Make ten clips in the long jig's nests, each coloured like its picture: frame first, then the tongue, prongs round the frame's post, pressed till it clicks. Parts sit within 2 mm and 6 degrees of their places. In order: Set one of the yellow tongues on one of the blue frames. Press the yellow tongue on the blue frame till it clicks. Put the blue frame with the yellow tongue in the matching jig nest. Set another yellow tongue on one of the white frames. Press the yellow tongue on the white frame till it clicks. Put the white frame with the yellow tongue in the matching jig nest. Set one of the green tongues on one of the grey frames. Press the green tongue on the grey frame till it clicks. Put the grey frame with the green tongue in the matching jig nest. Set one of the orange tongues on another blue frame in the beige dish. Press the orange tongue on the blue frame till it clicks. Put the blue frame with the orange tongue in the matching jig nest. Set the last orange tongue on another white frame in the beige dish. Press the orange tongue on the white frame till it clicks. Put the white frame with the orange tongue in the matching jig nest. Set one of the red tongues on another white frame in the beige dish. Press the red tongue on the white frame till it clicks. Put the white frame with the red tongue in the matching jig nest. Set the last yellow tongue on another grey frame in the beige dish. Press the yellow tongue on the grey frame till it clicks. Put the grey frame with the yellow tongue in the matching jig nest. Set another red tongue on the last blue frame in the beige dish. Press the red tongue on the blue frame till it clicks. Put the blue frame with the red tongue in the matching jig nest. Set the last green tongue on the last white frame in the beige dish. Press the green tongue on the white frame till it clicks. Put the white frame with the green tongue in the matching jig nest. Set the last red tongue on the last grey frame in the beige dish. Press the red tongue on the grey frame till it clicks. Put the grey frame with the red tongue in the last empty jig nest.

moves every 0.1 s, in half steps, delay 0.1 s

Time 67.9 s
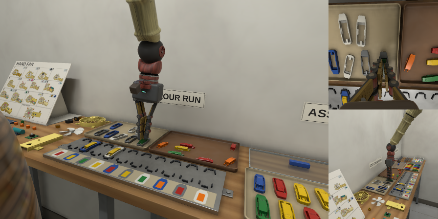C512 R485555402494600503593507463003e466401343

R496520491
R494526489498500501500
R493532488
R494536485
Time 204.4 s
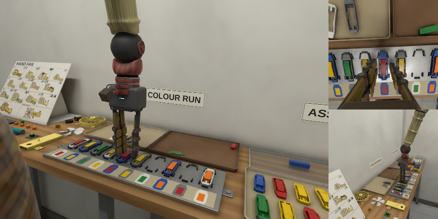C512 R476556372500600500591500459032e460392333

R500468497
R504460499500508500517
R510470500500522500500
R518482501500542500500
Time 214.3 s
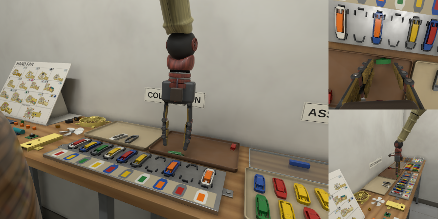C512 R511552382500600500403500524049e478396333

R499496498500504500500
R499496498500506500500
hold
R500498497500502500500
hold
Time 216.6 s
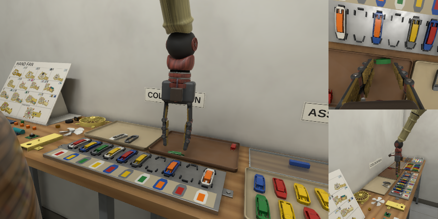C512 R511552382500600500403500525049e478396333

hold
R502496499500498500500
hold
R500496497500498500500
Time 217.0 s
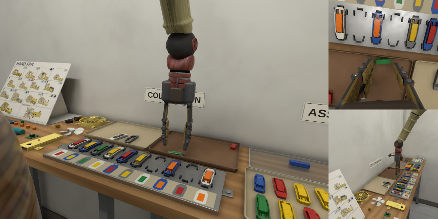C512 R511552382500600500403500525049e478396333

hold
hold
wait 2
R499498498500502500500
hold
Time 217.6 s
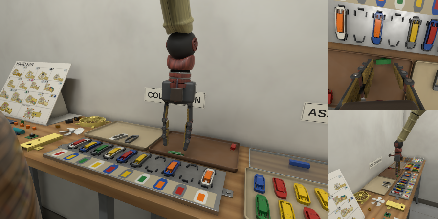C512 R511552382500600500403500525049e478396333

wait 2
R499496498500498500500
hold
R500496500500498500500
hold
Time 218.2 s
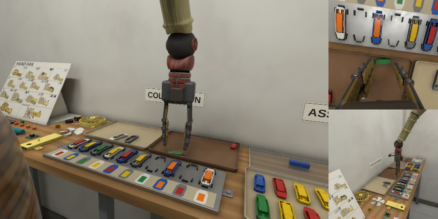C512 R511552382500600500403500524049e478396333

hold
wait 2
R498496497500502500500
hold
hold
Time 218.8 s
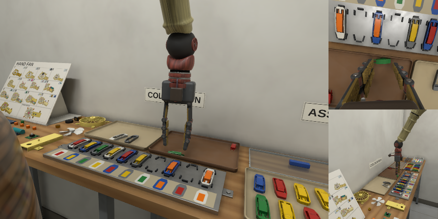C512 R511552382500600500403500525049e478396333

hold
R500498497
R500498497501502502500
hold
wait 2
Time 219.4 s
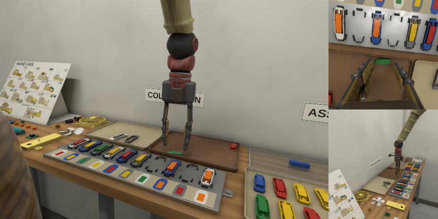C512 R511552382499600500403499526049e479396333

R499496498500504500500
R499496498499506498500
hold
R500496500502502499500
hold
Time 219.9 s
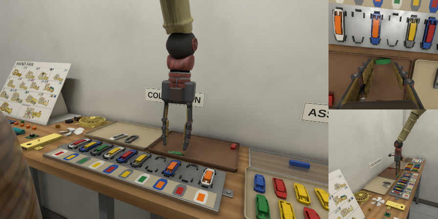C512 R511552382500600500404500528049e478396333

R500498497
hold
R499498496500498500500
R500496497500494500500
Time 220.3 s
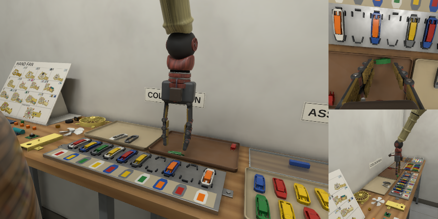C512 R511552382500600500404500529049e478396333

hold
hold
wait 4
R499496498500498500500
R499496498500496500500
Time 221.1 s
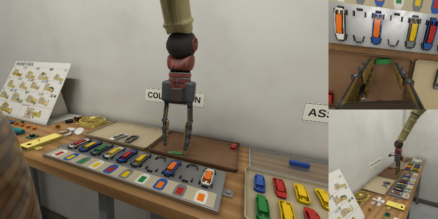C512 R511552382500600500403500526049e478396333

R499496498500496500500
hold
hold
hold
R500498497
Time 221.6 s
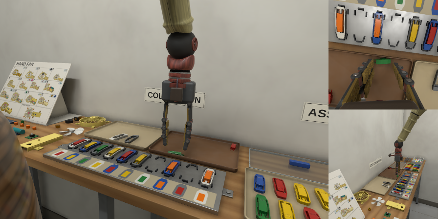C512 R511552382500600500403500524049e478396333

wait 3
R499496498500498500500
R499496498500496500500
hold
hold
R499496498500504500500
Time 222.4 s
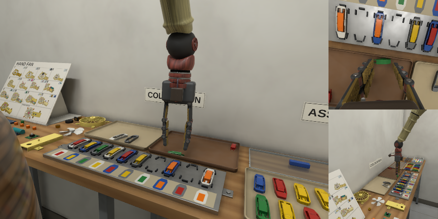C512 R511552382500600500403500522049e478396333

R499496498500510500500
hold
hold
hold
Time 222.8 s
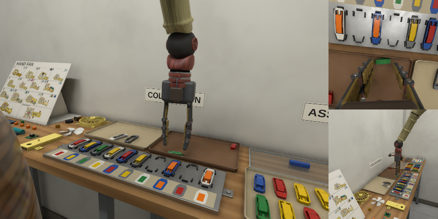C512 R511552382500600500404500527049e478396333

R499498498500494500500
R499498498500488500500
R499498498500490500500
hold
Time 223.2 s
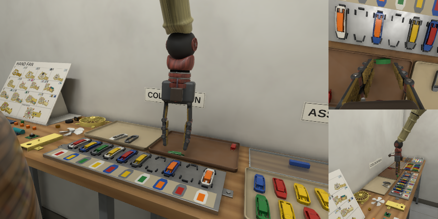C512 R511552382500600500402500521049e478396333

hold
R500496497500508500500
R500496497500514500500
hold
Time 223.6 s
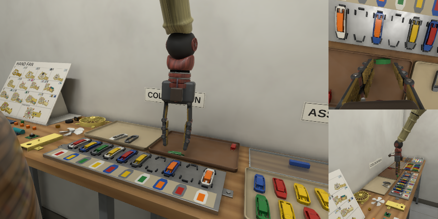C512 R511552382500600500403500524049e478396333

hold
hold
R500496497500498500500
R500496497500496500500
hold
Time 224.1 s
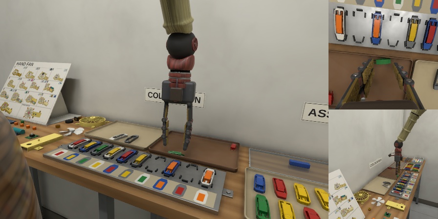C512 R511552382500600500403500526049e478396333

R500498497
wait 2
R497496500502498499500
hold
R497496500
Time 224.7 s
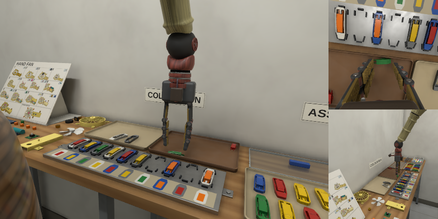C512 R511552382500600500403500524049e478396333

hold
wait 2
R500498497501498502500
hold
R500498497500498500500
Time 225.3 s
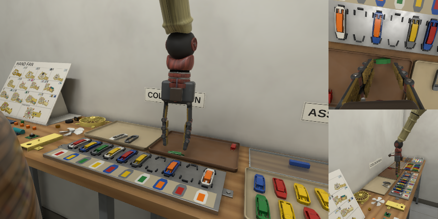C512 R511552382500600500403500524049e478396332

hold
hold
R499496498500502500500
R499496498500506500500
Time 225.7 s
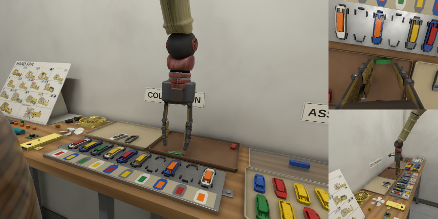C512 R511552382500600500403500523049e478396333

hold
R499496498
hold
hold
R499498498500498500500
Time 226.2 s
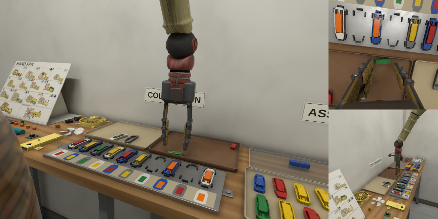C512 R511552382500600500403500526049e478396333

R499498498500496500500
R499496498500496500500
hold
hold
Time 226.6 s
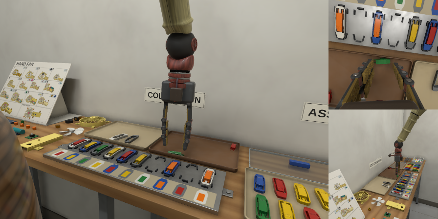C512 R511552382500600500403500523049e478396333

hold
R500498497500504500500
R500498497500508500500
hold
hold
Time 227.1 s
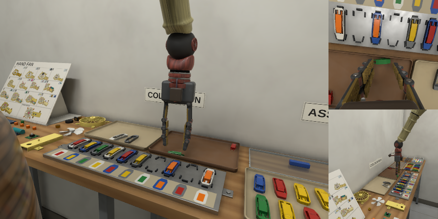C512 R511552382500600500404500527049e478396333

R500496497500494500500
R500496497500490500500
R502496499500492500500
hold
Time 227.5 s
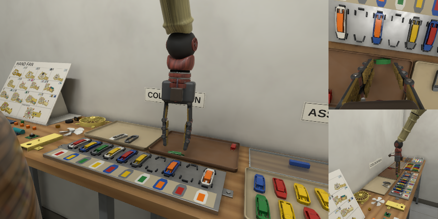C512 R511552382500600500403500523049e478396333

hold
hold
R498498497500502500500
R498498497500506500500
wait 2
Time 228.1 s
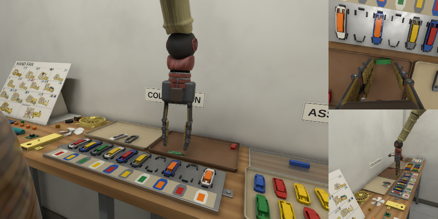C512 R511552382500600500403500524049e478396333

R499496498503504500500
R499496498503506500500
R499496498500504500500
hold
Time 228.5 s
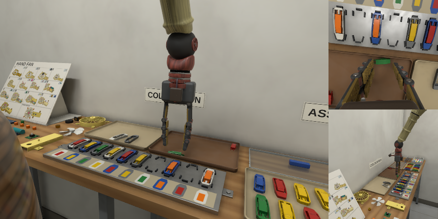C512 R511552382500600501404500527049e478396332

hold
hold
R500496497500496500500
R502496496500492500500
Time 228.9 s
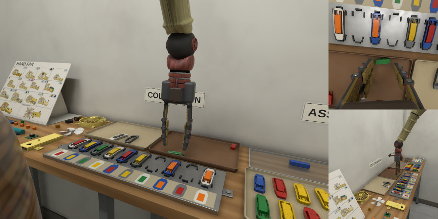C512 R511552382500600500404500527049e478396333

hold
hold
hold
R499498498500504500500
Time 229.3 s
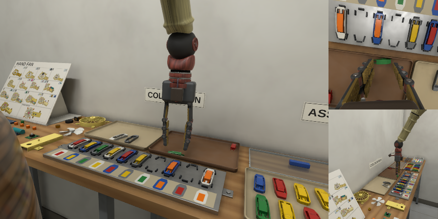C512 R511552382500600500403500524049e478396333

R499498498502506499500
R499498498502506499500
R499496498
hold
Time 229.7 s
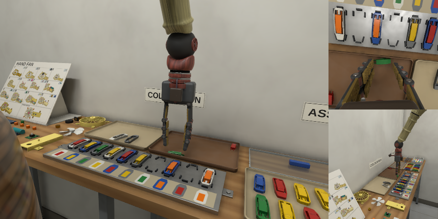C512 R511552382500600500404500527049e478396332

hold
R499496498500496500500
R499496498500494500500
hold
hold
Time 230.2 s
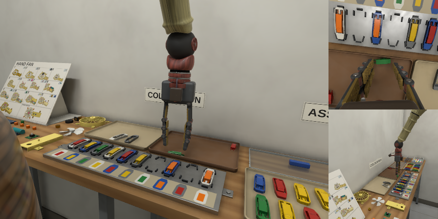C512 R511552382500600500403500525049e478396332

R500498497
hold
R500498497500502500500
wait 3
R502496499
hold
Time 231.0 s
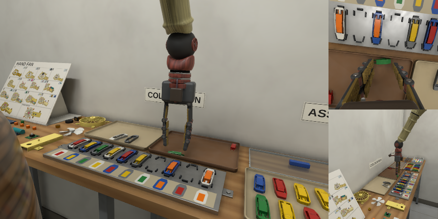C512 R511552382500600500403500525049e478396333

hold
hold
R496496498500498500500
R496496498498496501500
R496498498500496500500
